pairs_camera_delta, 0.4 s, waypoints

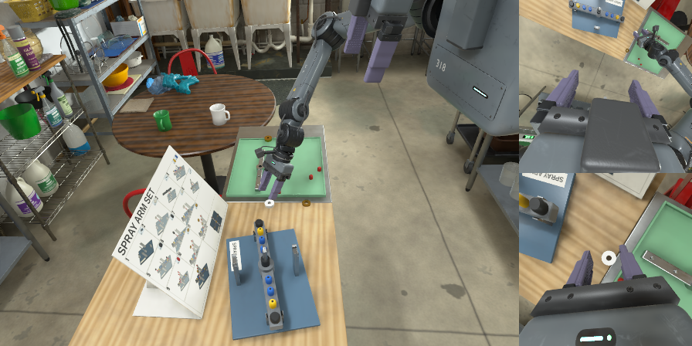R 29 63 1147, -34 88 34, -57 -47 67, 49. L 182 -199 593, -9 70 71, -14 -71 69, 94. Base. Camera 1687, -8 -77 -63

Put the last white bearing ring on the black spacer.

R: position x=+4 y=+36 z=+31 rotation rx=+0.1 ry=+0.0 rz=+0.2 | L: position x=+0 y=+0 z=+0 | base forward=+0 left=+0 turn_left=+0.0
